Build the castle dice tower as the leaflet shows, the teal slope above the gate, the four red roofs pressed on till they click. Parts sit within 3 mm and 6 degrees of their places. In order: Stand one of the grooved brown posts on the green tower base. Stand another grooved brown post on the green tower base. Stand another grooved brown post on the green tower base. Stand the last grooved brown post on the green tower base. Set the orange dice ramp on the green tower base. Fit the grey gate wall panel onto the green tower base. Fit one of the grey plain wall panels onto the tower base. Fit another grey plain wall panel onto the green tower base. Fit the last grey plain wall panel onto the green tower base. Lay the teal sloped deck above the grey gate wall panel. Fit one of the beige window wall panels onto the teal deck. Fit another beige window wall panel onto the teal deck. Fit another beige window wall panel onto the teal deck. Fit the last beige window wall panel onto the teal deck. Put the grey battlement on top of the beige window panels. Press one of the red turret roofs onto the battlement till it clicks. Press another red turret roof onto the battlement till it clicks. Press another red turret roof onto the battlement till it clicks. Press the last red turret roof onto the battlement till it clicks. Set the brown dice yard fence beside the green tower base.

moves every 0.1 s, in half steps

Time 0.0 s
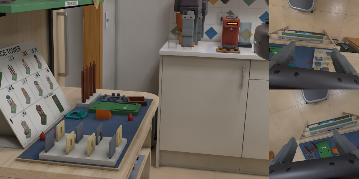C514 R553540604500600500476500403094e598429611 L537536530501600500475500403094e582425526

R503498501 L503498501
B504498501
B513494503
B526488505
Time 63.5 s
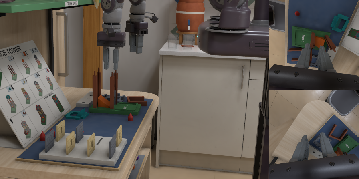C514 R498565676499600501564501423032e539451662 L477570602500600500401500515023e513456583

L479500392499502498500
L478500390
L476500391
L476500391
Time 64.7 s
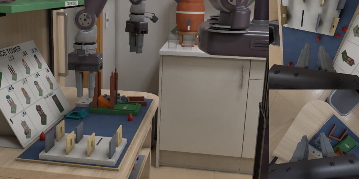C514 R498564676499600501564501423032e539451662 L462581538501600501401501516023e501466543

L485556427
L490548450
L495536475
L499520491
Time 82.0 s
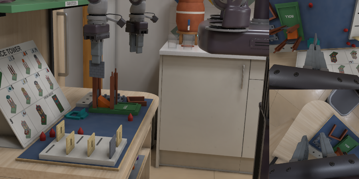C514 R499564676499600501564501423032e539451662 L466561590500600499463499407002e511452574

L523474586502464499500
L520480574502468499500
L513494550503478501500
L508506530503488501500
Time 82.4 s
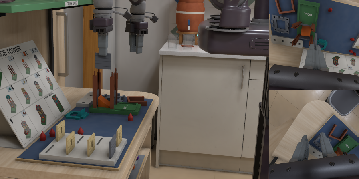C514 R499564676499600501564501423032e539451662 L470558605501600499484499401002e514452582

hold
L501502502500498500500
hold
hold
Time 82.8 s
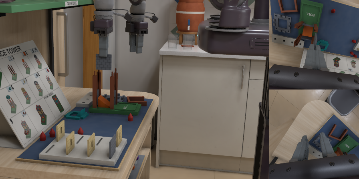C514 R499564676499600501564501423032e539451662 L470559606501600499486500401002e514452583

hold
hold
hold
L502498496
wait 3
L502500499
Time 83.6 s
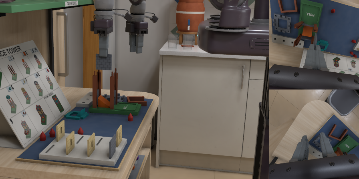C514 R499564676499600501564501423032e539451662 L470559606501600499486500401002e514452583

L502504499
L502506499
L502508499
L501508497
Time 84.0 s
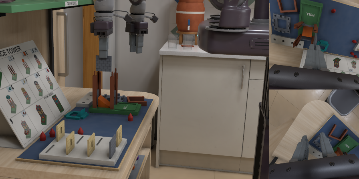C514 R499564676499600501564501423032e539451662 L470561606501600499486499401002e514453583

L501508497
L502508499
L502510499
L502510499
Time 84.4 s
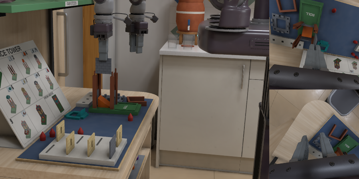C514 R499564676499600501564501423032e539451662 L470563606501600499486500401002e513455584

L503508498
L503508498
L503508498
L502508499
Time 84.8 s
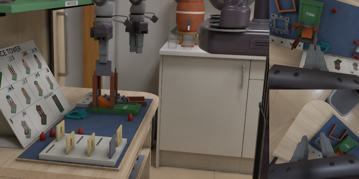C514 R499564676499600501564501423032e539451662 L470565606501600499486499401002e512456584

L502508499
L502506499
hold
hold
hold
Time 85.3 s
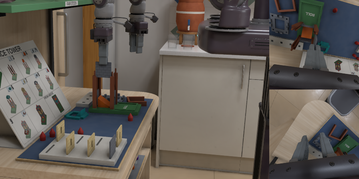C514 R498564676499600501564501423032e539451662 L470566606501600499486500401002e512457584

L502516496
L501534497
L502552499
L500564500
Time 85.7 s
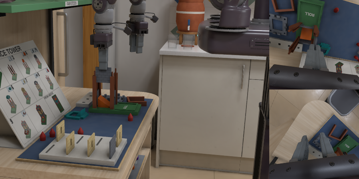C514 R499564676499600501564501423032e539451662 L470571606501600499486499401002e509461585

L502570499
L502570499
L503568498
L503562498
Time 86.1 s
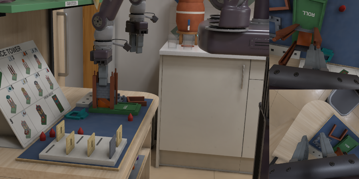C514 R498564676499600501564501423032e539451662 L470588606501600499486499401002e505473588

L502546499
L502530499
L502514499
hold
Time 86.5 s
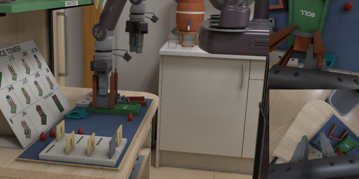C514 R498564676499600501564501423032e539451662 L470595606501600499486499401002e503479589

hold
hold
L501498497500500500513
hold
hold
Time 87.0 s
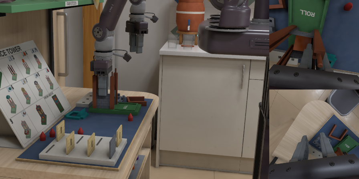C514 R499564676499600501564501423032e539451662 L470595606501600499486499401015e503479589

hold
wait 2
L502478499
L502456499
L503426498
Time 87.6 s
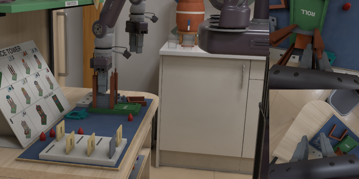C514 R498564676499600501564501423032e539451662 L470591606500600499486500401015e504475588

L503408498
L503406498
L503422494500498500500
L504452479499492498500
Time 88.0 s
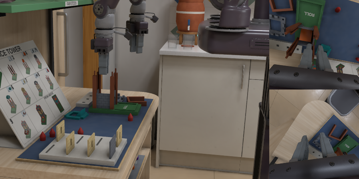C514 R499564676499600501564501423032e539451662 L470573606500600500487500401015e509462585

L506480459499484498508
L508500435500474500500
L513510416500466500500
L515514406500462500500
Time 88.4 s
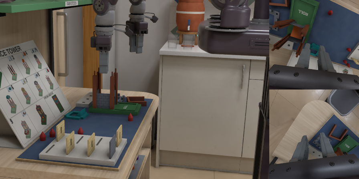C514 R498565676499600501564501423032e539451662 L472572594500600500504500400023e509458578

L516516400500460500500
L516516400499460498500
L514516401499460498500
L515516403498460501500
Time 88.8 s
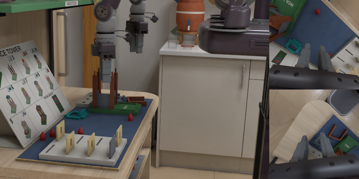C514 R499564676499600501564501423032e539451662 L475576574501600500532500405023e507457566

L515516403498460501500
L517516402498460501500
L514516401500460500500
L514516401499460498500
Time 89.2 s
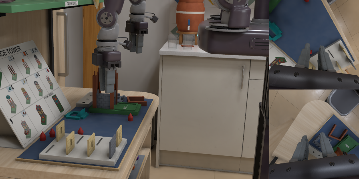C514 R499564676499600501564501423032e539451662 L477579554501600501558500418023e506458553

L514514401497460499500
L514514401497460499500
L515516403498460501500
L515516403498460501500
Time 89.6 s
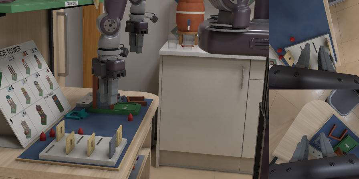C514 R498564675499600501564501423032e539451662 L480583534501600501579500438023e506461539

L516514400498460501500
L516514400497460499500
L514516401497460499500
L513518407498462501500
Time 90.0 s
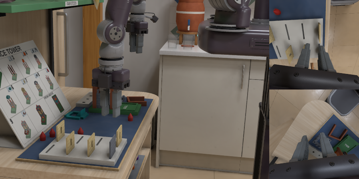C514 R499564675499600501564501423032e539451662 L483586514501600501593499463023e509465525

L513518416498466501500
L509522439497476499500
L507524464497486499500
L503518485498494501500
